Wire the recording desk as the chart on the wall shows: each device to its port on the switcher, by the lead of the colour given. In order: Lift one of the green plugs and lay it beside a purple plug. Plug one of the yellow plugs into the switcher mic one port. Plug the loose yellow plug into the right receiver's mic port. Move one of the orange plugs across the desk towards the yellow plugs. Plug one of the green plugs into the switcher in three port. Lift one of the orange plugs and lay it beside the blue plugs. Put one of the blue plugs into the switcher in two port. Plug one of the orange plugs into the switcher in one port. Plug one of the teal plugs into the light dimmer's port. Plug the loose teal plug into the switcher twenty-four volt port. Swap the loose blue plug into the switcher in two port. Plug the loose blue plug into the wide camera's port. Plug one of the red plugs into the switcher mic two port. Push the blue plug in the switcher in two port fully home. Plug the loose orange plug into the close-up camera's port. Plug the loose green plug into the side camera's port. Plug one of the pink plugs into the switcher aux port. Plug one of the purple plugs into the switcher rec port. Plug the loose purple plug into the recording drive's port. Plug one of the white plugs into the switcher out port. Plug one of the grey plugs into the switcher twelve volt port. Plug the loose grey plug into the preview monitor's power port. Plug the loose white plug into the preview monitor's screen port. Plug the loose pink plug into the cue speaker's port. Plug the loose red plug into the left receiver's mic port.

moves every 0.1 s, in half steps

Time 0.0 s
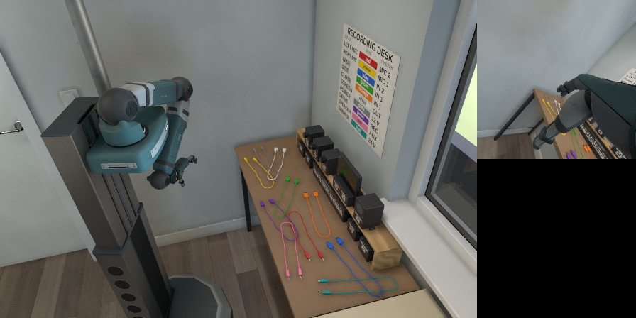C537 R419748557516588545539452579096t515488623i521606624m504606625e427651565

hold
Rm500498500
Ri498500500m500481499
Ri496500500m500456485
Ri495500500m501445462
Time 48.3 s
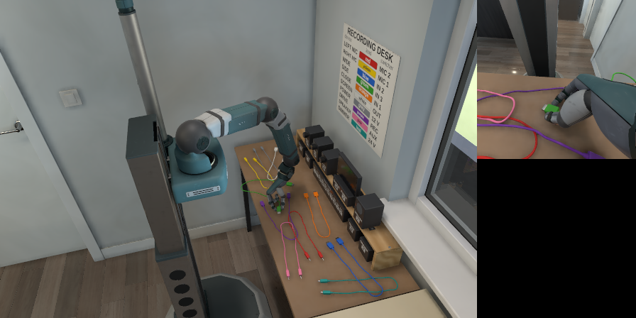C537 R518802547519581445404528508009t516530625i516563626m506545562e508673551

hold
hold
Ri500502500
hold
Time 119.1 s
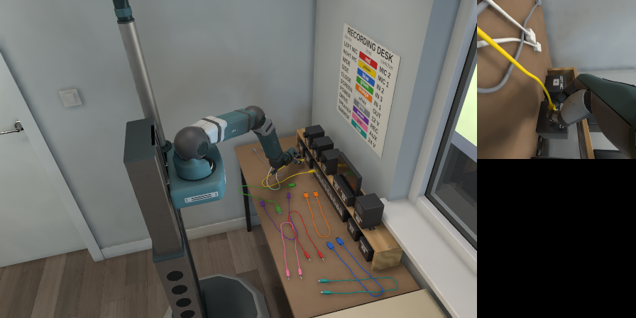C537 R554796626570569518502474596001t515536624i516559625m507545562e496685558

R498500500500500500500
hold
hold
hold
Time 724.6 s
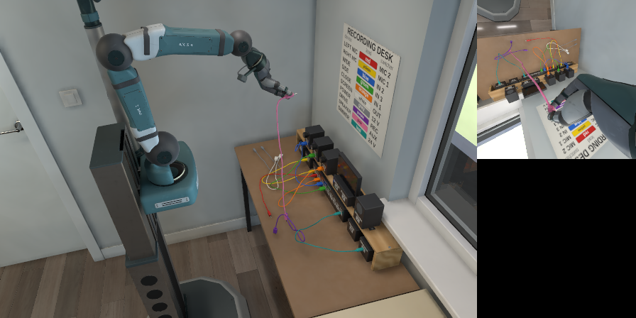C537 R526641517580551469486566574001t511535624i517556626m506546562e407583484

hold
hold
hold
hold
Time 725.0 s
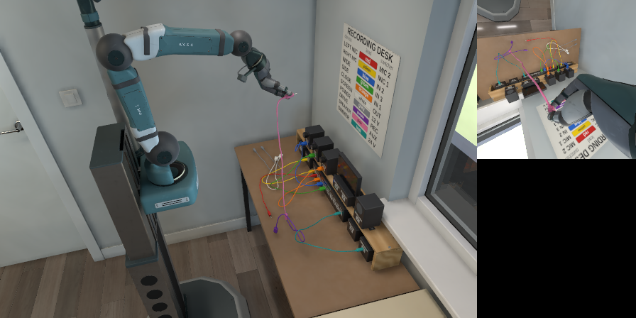C537 R526641517580551469486566574001t511535624i517556626m506546562e407583484

hold
hold
hold
hold
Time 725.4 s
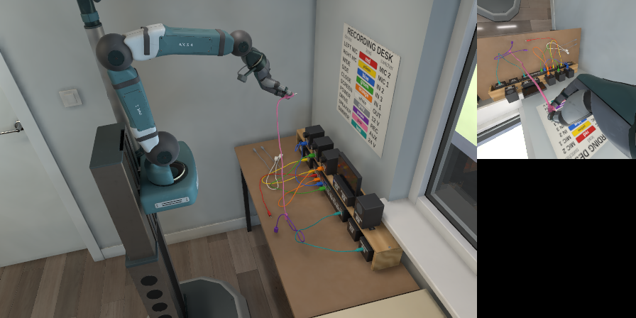C537 R526641517580551469486566574001t511535624i517556626m506546562e407583484

hold
R501518504
R504536509500498500500
R505546512
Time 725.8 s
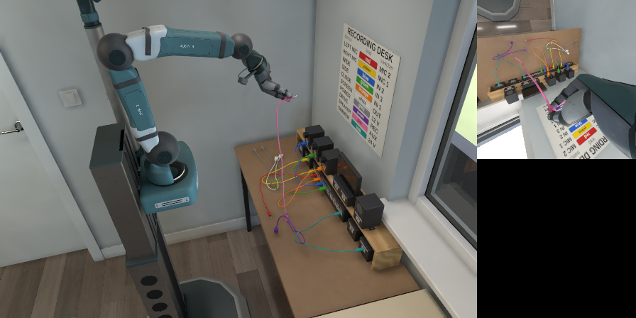C537 R526645518580551470485566574001t511535624i517556626m506546562e409582485

R505546512500498500500
R504548511500496500500
R504548511
R503548513
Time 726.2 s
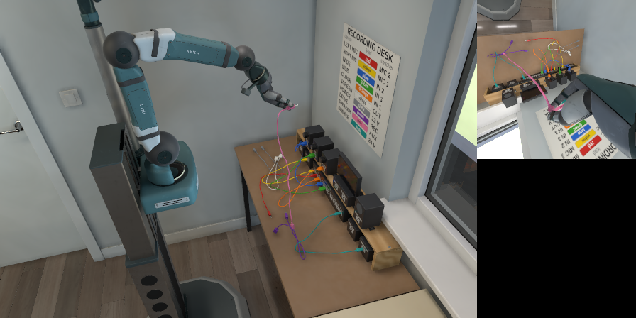C537 R527655520581551471484566573001t511535624i517556626m506546562e413582486

R503548513500498500500
R505546514500496500500
R503548513
R503548513500498500500
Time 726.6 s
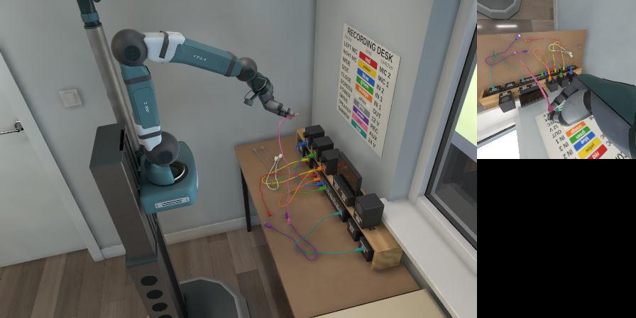C537 R528665523581551473483566573001t511535624i517556626m506546562e418582488

R503546513500498500500
R504540511500498500500
R504534511500498500500
R501520506
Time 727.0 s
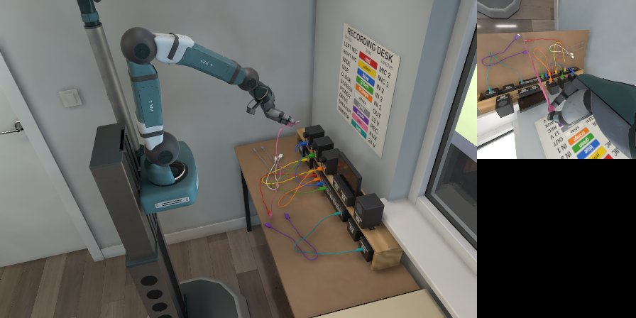C537 R529674525582551474482566573001t511535624i517556626m506546562e424582490

hold
R498500501
hold
hold
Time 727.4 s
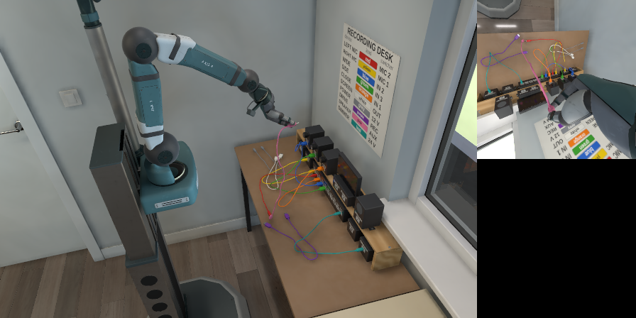C537 R529675525582552474481566573001t511535624i517556626m506546562e424582491

hold
hold
hold
hold
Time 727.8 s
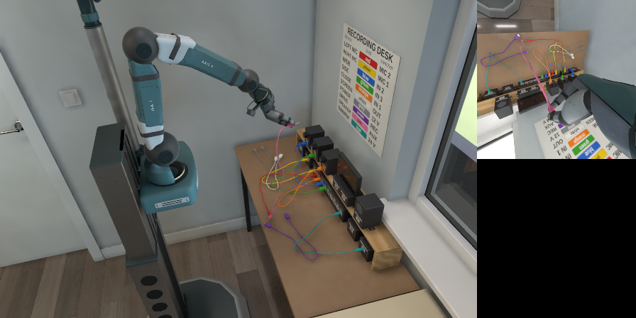C537 R529675525582552474481566573001t511535624i517556626m506546562e424582491

hold
hold
hold
hold
hold
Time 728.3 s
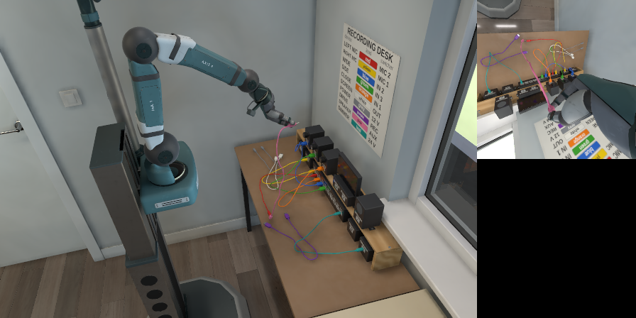C537 R529675525582552474481566573001t511535624i517556626m506546562e424582491

hold
hold
hold
hold
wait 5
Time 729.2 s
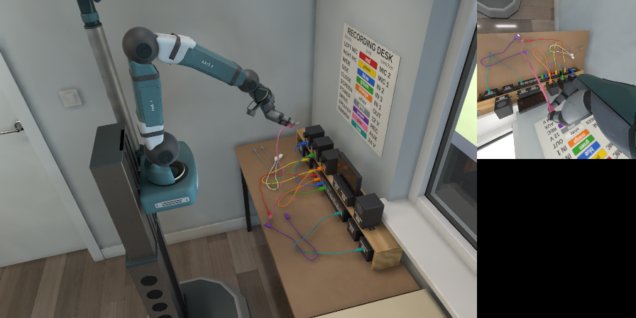C537 R529675525582552474481566573001t511535624i517556626m506546562e424582491

hold
hold
hold
hold
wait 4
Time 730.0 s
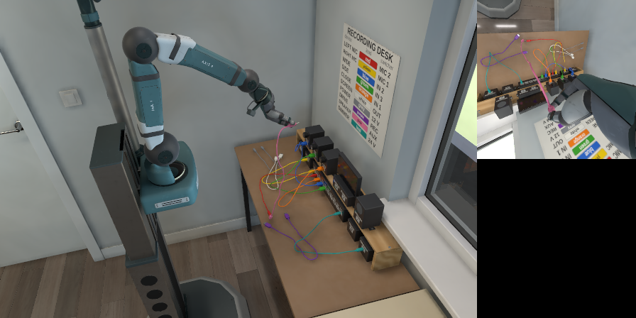C537 R529675525582552474481566573001t511535624i517556626m506546562e424582491

hold
hold
hold
hold
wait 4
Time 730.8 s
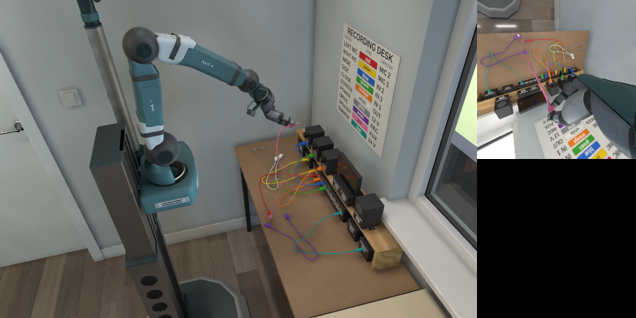C537 R529675525582552474481566573001t511535624i517556626m506546562e424582491

hold
hold
hold
hold
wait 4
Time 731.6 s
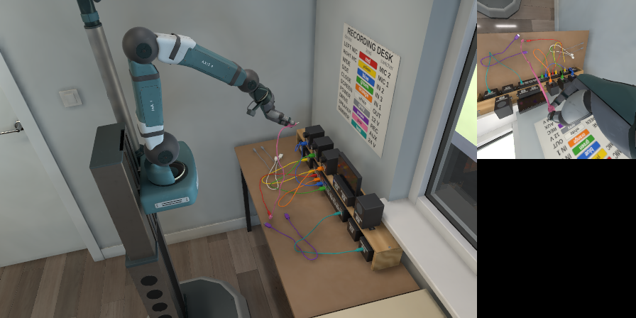C537 R529675525582552474481566573001t511535624i517556626m506546562e424582491

hold
hold
hold
hold
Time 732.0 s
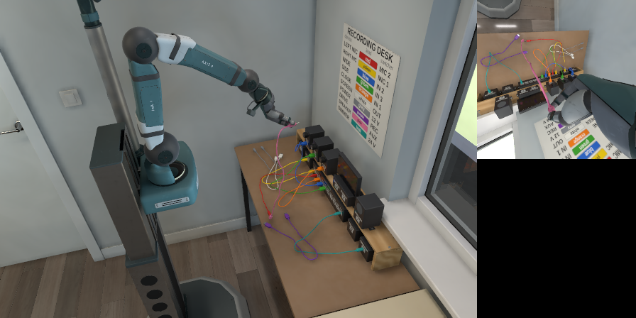C537 R529675525582552474481566573001t511535624i517556626m506546562e424582491

hold
hold
R503476497
R506452493500502500500
R508438492
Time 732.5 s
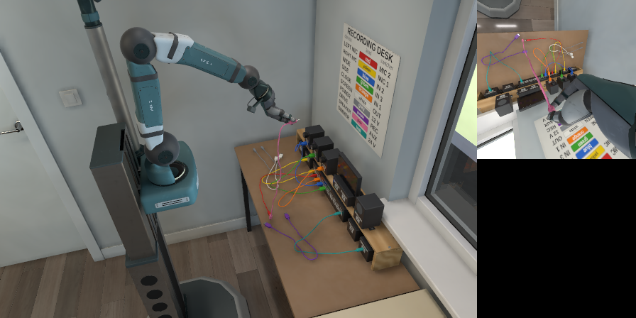C537 R530670525582551474482566573001t511535624i517556626m506546562e422582490

R511436490500502500500
R513434489500504500500
R516436483500506500500
R525442471500508500500
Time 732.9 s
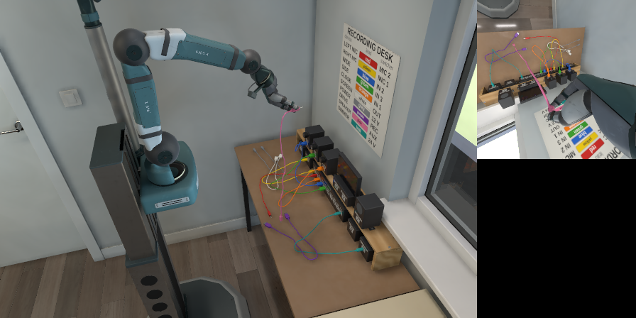C537 R532657523581552472484566573001t511535624i517556626m506546562e418582488

R539452458500512500500
R550472444500516500500
R559488434500518500500
R560496430500520500500t502511497i501489496
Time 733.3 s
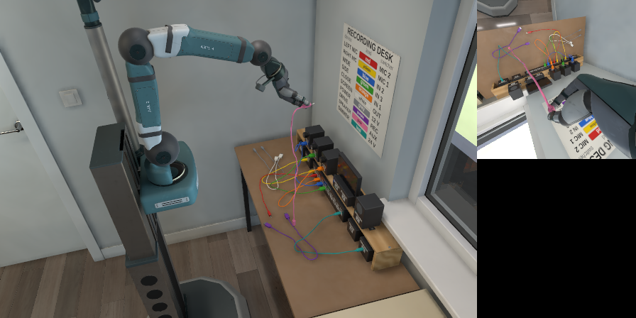C537 R541650512577552463491566574001t511535624i517556626m506546562e423582490

R560496428500518498500t503513496i502487495
R560498428499518498500t503514496i503485494
R558498428500516500500t503516495i503483493
R558500430500516500500t503518494i502483493
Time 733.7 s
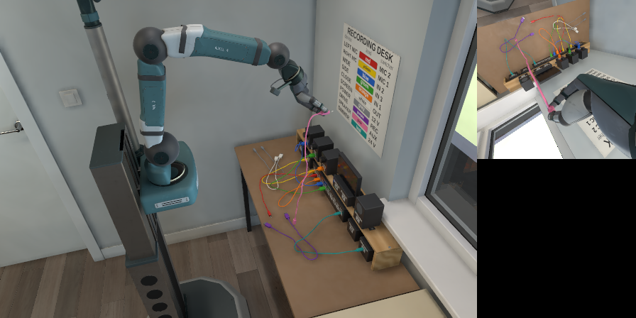C537 R554649498572552453501566575000t510535624i518555626m506546562e433583491

R555500433500514498500t504520493i501482492
R552502436499512498500
R552502438498512500500t506519494i502481492
R549504440500512500500t507519494
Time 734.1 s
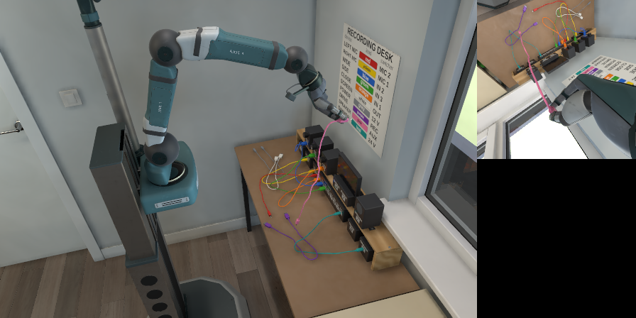C537 R565650485567552447508566574000t508536624i516555625m506546562e444585490

R548506444500512498500t507516495i503483493
R544508447500510498500t507518494i503482492
R541508448498508500500t506513496i502487495
R541510450498508500500t505511497i502489496
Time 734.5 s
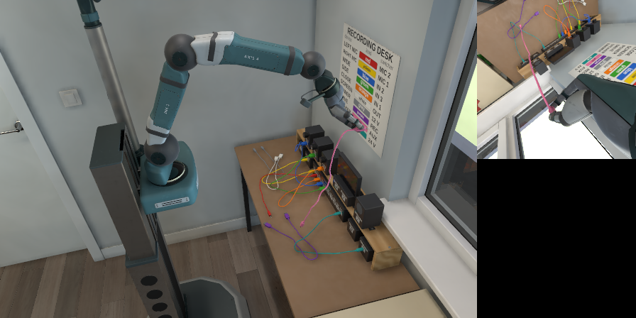C537 R574651473563552442514566574000t508535624i516555626m506546562e453588487

R542510454500508498500t505510498i502491497
R540512454500508498500
R537512455500506500500
R537512457500506500500
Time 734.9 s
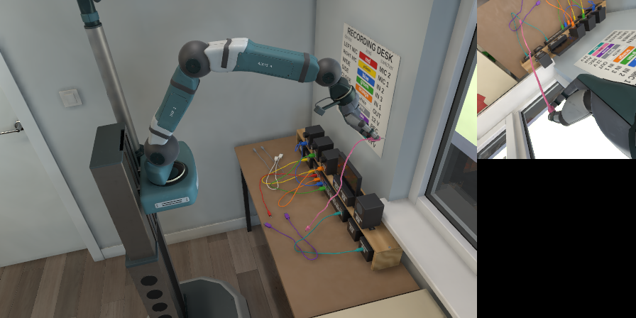C537 R583654464559552438518566573001t510535625i517555626m506546562e462593485

R537512457500506500500
R537512457499506498500
R535512457499506498500
R532510462
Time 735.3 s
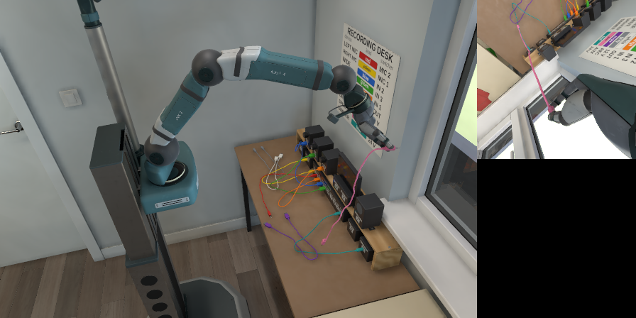C537 R591656455557551436522566572001t510535625i517555626m506546562e471599482

R525508471500504500500
R514504483
hold
hold
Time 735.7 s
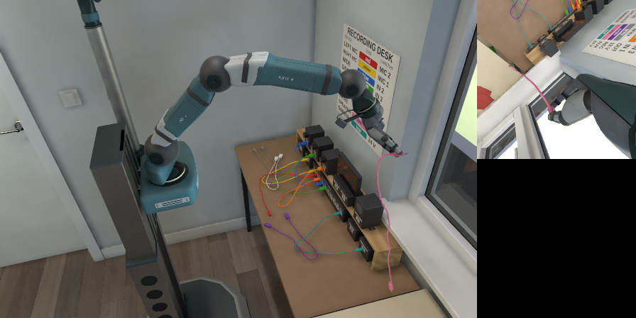C537 R594658451555552434523566571001t510535625i517555626m506546562e475602480

hold
R500500500
hold
hold
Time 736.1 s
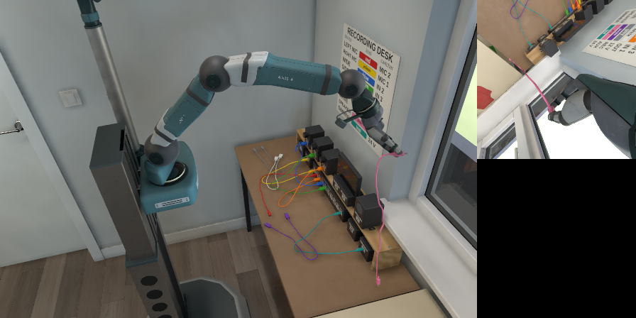C537 R594658451555551434523566571001t510535625i517555626m506546562e474602480

hold
hold
hold
hold
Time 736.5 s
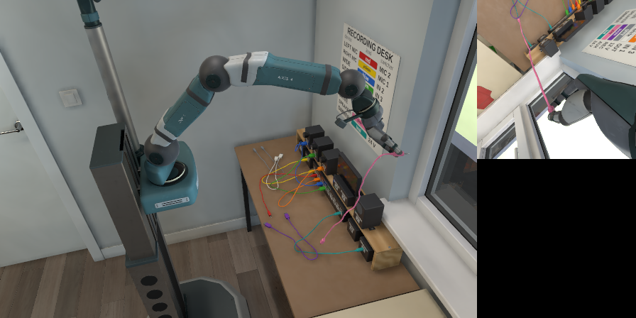C537 R594658451555551434523566571001t510535625i517555626m506546562e474602480

hold
hold
hold
hold
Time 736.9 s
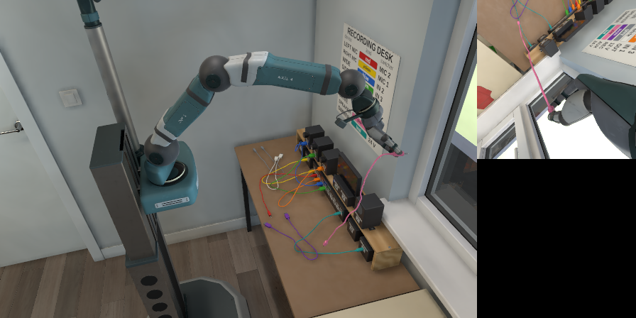C537 R594658451555551434523566571001t510535625i517555626m506546562e474602480

hold
hold
hold
hold
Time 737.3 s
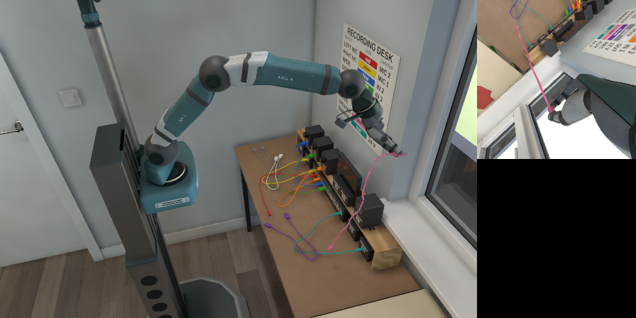C537 R594658451555551434523566571001t510535625i517555626m506546562e474602480

hold
hold
hold
hold
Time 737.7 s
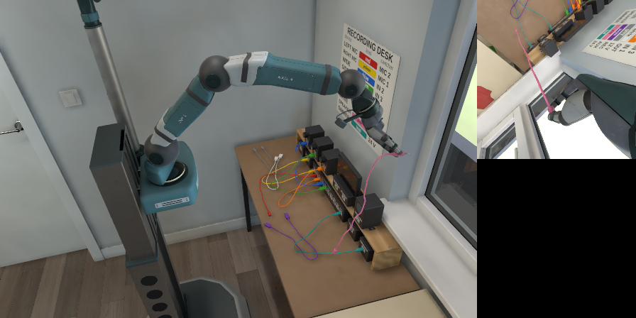C537 R594658451555551434523566571001t510535625i517555626m506546562e474602480

hold
hold
hold
hold
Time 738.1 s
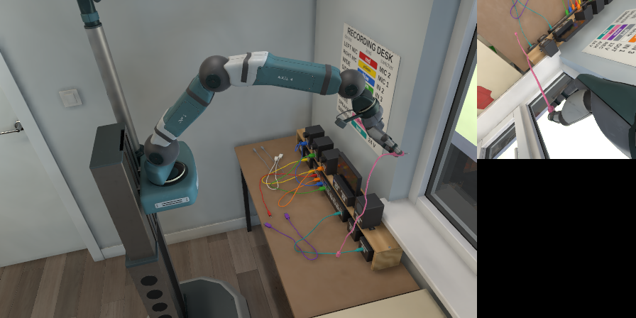C537 R594658451555551434523566571001t510535625i517555626m506546562e474602480

hold
hold
hold
hold
